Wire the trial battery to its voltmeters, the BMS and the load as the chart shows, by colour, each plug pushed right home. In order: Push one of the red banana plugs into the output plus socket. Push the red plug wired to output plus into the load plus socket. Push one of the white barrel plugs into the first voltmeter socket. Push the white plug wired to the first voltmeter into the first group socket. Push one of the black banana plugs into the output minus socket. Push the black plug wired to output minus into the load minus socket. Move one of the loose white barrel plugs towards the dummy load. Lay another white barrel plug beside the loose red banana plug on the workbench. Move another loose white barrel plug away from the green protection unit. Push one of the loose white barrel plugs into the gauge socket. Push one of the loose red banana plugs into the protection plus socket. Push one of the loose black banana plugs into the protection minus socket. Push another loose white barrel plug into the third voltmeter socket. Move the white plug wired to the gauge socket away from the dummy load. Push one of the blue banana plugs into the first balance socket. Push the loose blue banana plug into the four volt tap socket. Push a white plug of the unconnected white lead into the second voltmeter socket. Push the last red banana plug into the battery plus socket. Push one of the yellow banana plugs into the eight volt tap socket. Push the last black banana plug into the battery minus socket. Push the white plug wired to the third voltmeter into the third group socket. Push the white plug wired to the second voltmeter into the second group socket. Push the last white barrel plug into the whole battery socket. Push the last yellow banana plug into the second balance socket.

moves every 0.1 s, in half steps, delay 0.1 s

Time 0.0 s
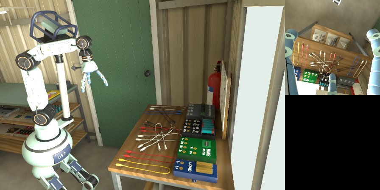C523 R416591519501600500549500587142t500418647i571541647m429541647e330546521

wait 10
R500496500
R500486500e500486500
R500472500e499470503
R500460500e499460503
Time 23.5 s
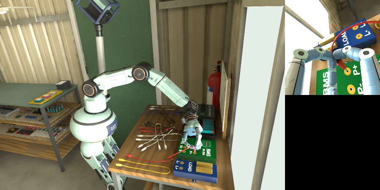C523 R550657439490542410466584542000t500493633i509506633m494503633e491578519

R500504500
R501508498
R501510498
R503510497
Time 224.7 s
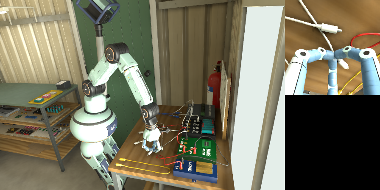C523 R498675463500600500463500407000t500496633i509506633m493505632e461544502

R485470542500520500500
R470478548500532500500
R457486546501540502500
R449492540501546502500
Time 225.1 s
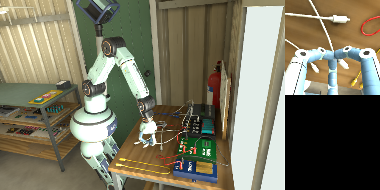C523 R492669473500600500443500418000t500496633i509506633m493505632e456535510

R443498533500548500500
R436506525500546500500i492495495
R436512517501540502500i493495495
R442522507501534502500
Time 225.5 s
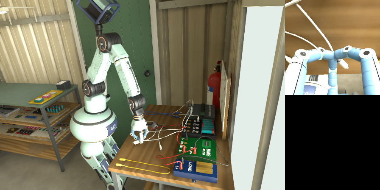C523 R478670479500600500418500442000t500496633i510506633m493505632e451531511

R447528497501526502500
R457530490501514502500
R469528486500506500500
R482520489
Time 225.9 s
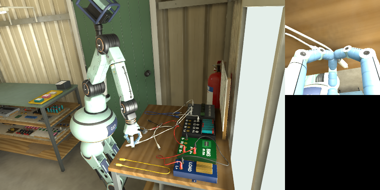C523 R470675478500600500412500453000t500496633i510506633m493505632e450532508

R491512492
hold
hold
hold
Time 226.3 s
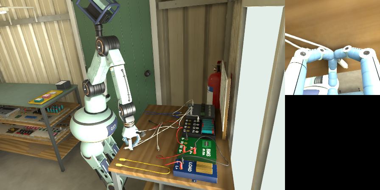C523 R468678476500600500411500453000t500496633i510506633m493505632e450534505

hold
hold
hold
Rt500505496i493496495m505497496
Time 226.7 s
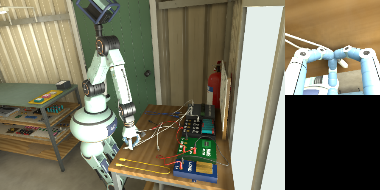C523 R468678476500600500412500453000t500496633i510506633m493505632e450534505

Rt500499498i497498497m501499498
Rt500490499i504502499m494503500
Rt500485501i507504500m490505501
Rt500487500i507506500m491505501
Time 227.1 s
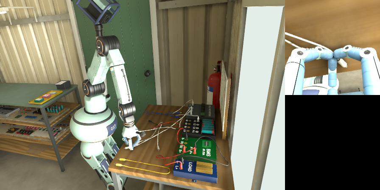C523 R468678476500600500412500453007t500489633i511506632m490506632e450534505

Rt500491500i505503501
Rt500498499
hold
Rt500502500
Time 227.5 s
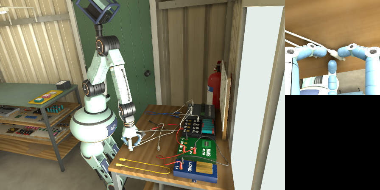C523 R468678476500600500412500453024t500479633i517510633m483510633e450534505

hold
R500498500
R500494500
R500488500
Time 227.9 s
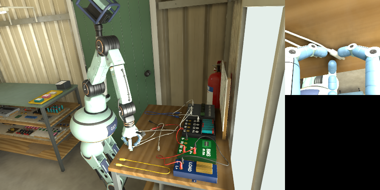C523 R468677476500600500412500453024t500480633i518510633m483510633e450534505

R501476504497498497500
R511462516494494495500
R530446539494482493500
R548438557496466493500
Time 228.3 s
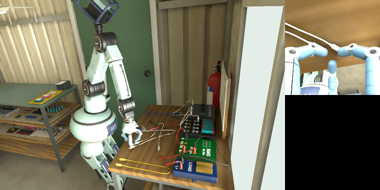C523 R470671479502600497413501450024t500480633i518510633m483510633e447530509

R558446568498448494500
R561458572499436496500
R560468570499434498500
R560472570500432500500
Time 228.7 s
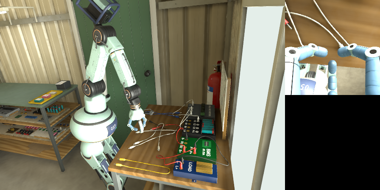C523 R483659494508600496440501420024t500480633i518510633m483510633e444522524

R560476570502432499500
R560480570502432499500
R560484568502432499500
R560484570500432500500
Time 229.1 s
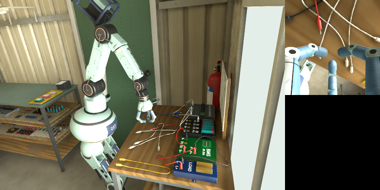C523 R496654509508600500488501401024t500480633i518510633m483510633e445521532

R560486568500434500500
R560488570500432500500
R560490568500432500500
R560490570500432500500
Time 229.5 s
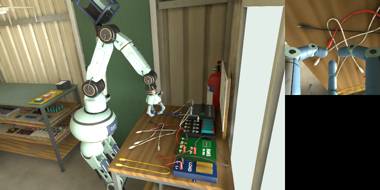C523 R509651525507600502538499408024t500480633i518510633m483510633e449522537

R560492570499434498500
R560494570499434498500
R560494570498434499500
R560496568498434499500
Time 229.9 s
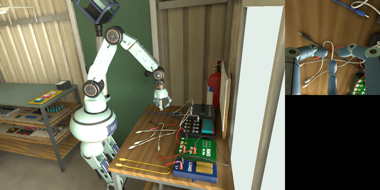C523 R522649540505600503579498438024t500480633i518510633m483510633e456525542

R559498566498434501500
R557500567498434501500
R557502567498432499500
R550504558496436499500
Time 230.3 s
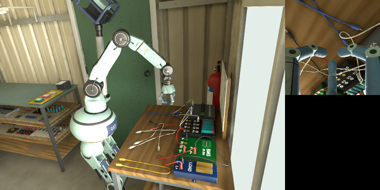C523 R536649557503600503600497491024t500480633i518510633m483510633e466532550

R541508548496442501500
R531510535497452503500
R518510518499468502500
R507508508499482502500
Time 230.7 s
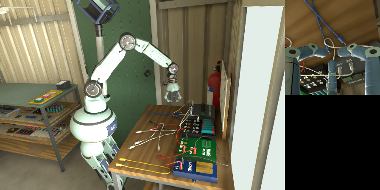C523 R543651565501600500597499525024t500480633i518510633m483510633e472537554

hold
R500502500500498500500
hold
R500500500
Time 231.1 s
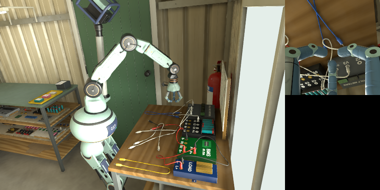C523 R543652565500600500595500531024t500480633i518510633m483510633e473538555

R500504500
R501520502
R502542501
R503562503
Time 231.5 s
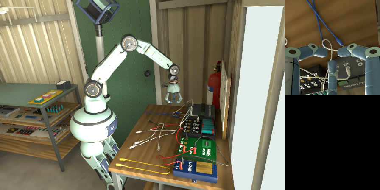C523 R543656566500600500595500531024t500480633i518510633m483510633e475541555

R504574505500502500500
R504576505
R502568501
R500556500
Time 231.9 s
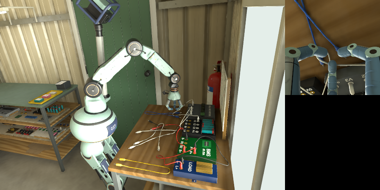C523 R544671567499600500595501530024t500480633i518510633m483510633e481547556

R500540500
R500526500
R498516501
hold
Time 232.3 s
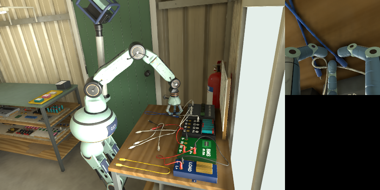C523 R544679567500600500596500530024t500480633i517510633m483510632e485553556

hold
hold
Rt500505500i496498500m504498500
hold
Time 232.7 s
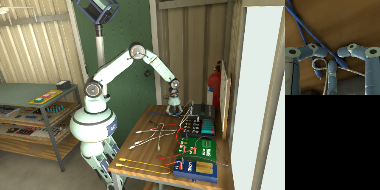C523 R544679567500600500595500530022t500481633i517509633m483510632e485553556

Rt500505500i496498500m504498500
Rt500504500i496498500m504497500
Rt500504500i496498500m504497500
Rt500504500i496497500m504497500
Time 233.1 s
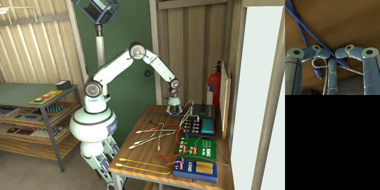C523 R544679567500600500595500530012t500487633i512507633m487507633e485553556

Rt500505500i496497500m504498500
Rt500505500i500500499m505498500
Rt500505500i501500500m505498500
R502502499t500506499m500500499
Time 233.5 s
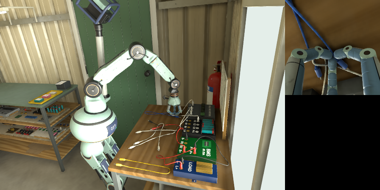C523 R544679567500600500595500530004t500492633i511507633m492505633e485553556

Rt500506499
Rt500506499
Rt500503498i496497498m504497498
Rt500506495i491494494m510494494
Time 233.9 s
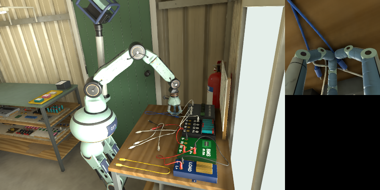C523 R544679567500600500595500530002t500496633i511508633m491505632e485553556

Rt500509492i486491489m514491490
Rt500510492i486491489m514492489
R500500500t500508494i489492492m511493492
R500494500t500507495i491493493m510494493
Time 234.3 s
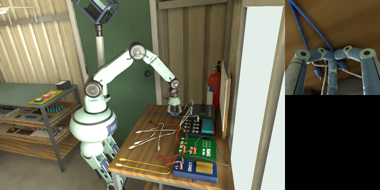C523 R544679567500600500595500530000t500497633i509507632m493504632e485553556

R500486500i491494493m509494493
R500476500t500505497i494495496m507496496
R500464500
R500452500t500505496
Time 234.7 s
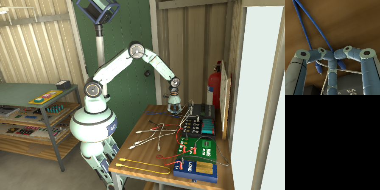C523 R544674566500600500595500530000t500496633i510507633m493504633e483550556

R500442500i493495495
R500440500
R500442500
R500454500
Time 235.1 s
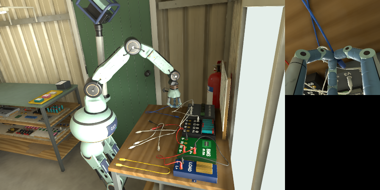C523 R544661566500600500595500530000t500496633i510506633m493504633e477543555

R500468500
R502486499
hold
R500500500
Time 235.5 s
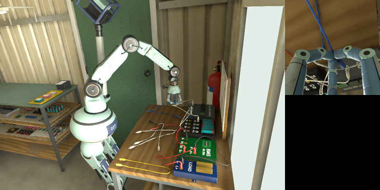C523 R544657566500600500595500530000t500496633i510506633m493504633e476541555

hold
hold
hold
hold
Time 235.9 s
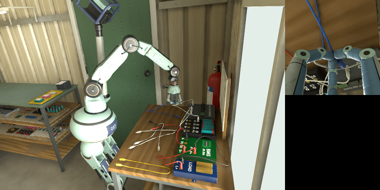C523 R544656566500600500595500530000t500496633i510506633m493504633e476541555

R492498500501500504500
R482496501501500512500
R469492501500500523500
R457490502501500533500
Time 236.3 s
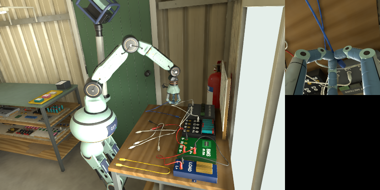C523 R540656567490600500595509530000t500496633i510506633m493504633e476542555

R453488503503500537500t500506495i492495494m508495494
R453490503503500537500t500507494i491494493m509495493
R463492503502500529500t500508494i490493492m511494492
R477496500501500518500t500509493i489493491m512493491
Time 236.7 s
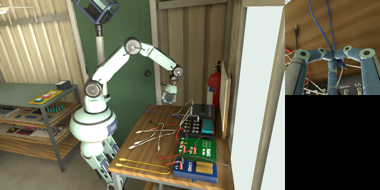C523 R530653567468595502591530530000t500496633i510506633m493504632e479544555

R489498499t500508494i490493492m510494492
Rt500505496i493495495m507496495
hold
hold
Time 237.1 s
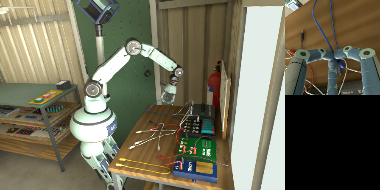C523 R528653567463593502589535530000t500496633i510506633m493504632e480546555

hold
Rt500506496
hold
hold
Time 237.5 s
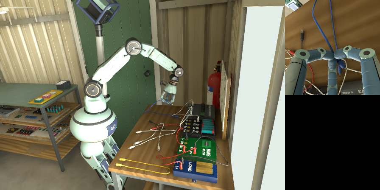C523 R528653567463593502589535530000t500496633i510506633m493504632e480546555

hold
hold
hold
R500490494502510501500
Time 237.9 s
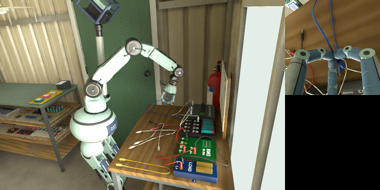C523 R528653567463593502589535530000t500496633i510506633m493504632e480546555

R501478483506524505500
R503472462509540508500
R507472439511554509500
R508474422514560511500
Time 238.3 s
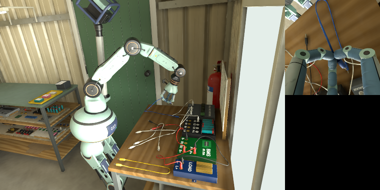C523 R529647560461590519592538506000t500496633i510506633m493504633e479544547

R509478416514560513500
R509484412516560512500
R508488408516560512500
R509490403519560513500
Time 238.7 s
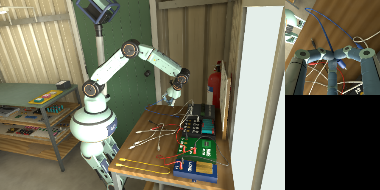C523 R531643541469583546582548470000t500496633i510506633m493504633e478546531

R510494401520558513500
R511498395522558510500
R511500390522558510500t500507495i491495494m509495494
R513502388524556510500t500508494i490494492m510494492
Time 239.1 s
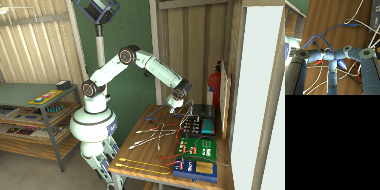C523 R534642518488572569558561447000t500496633i510506633m493504633e476553512

R514506385525554507500t500509493i489493491m511493491
R515512387526550503500t500510492i487492490m513493490
R517518387525546501500t500511492i486492489m514492489
R518526397522540498500
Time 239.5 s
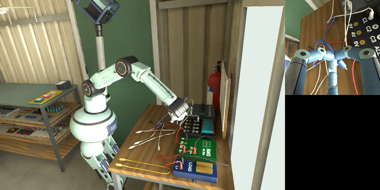C523 R537643496511558580536573442000t500496633i509506633m493504632e473563498

R520532411519532494500
R519534432510520493500
R518534455502510493500
R516530477
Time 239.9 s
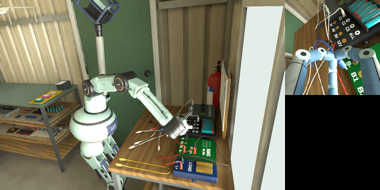C523 R542649478529548583527578444000t500497633i509506633m493504632e470580485

R510520491499502496500
R506510498t500509493i488493491m512493491
Rt500506496i492495494m508495495
R501502502498500501500t500505496i494496495m507496495
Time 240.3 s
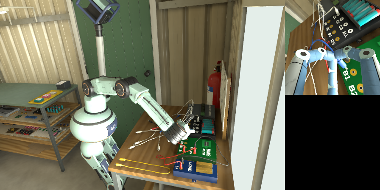C523 R544653476531548582528578444000t500497633i509506633m493504632e471587483

hold
R500500500
hold
hold
R505508488
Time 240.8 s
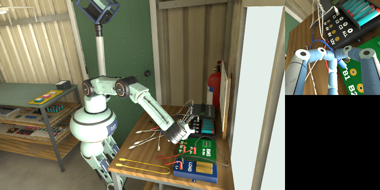C523 R544653476531549582528577443000t500496633i510506633m493505632e471586483

R510518478
R508520483
R501514498
R499510504
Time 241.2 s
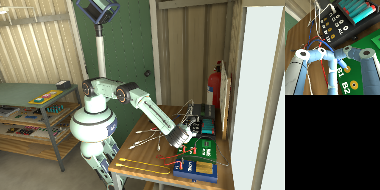C523 R545656473531549582528577443000t500496633i510506633m493505632e471594482

R499510504
R499510502
R498508501
R498504494
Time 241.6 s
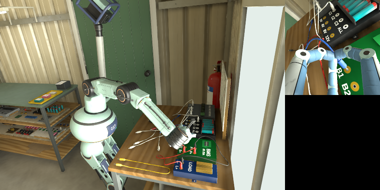C523 R545659474531549582528577443000t500496633i510506633m493505632e471594482

R497500488496500501500
R497498488485500506500
R499500488474500510500t500506496i492496494m508495495
R499502490466500512500t500508495i491495493m509495494
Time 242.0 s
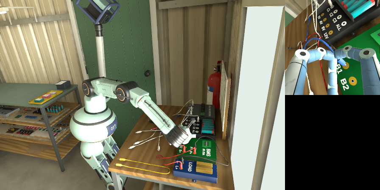C523 R544658472530556578526574438000t500496633i510506633m493504632e471593482

R498504492465500515500t500507496i492496494m508495495
R498506494465500515500t500505497i494497496m505497497
R499506496467500514500
R500506500467500514500
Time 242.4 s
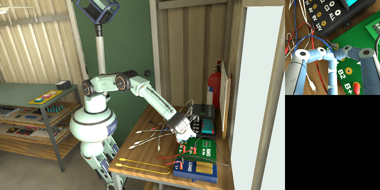C523 R543659469523578558519555419000t500496633i510505633m493504633e472576489

R501508502465500515500
R501506502465500515500
R501504504467498514500m506497496
R501504504467498514500
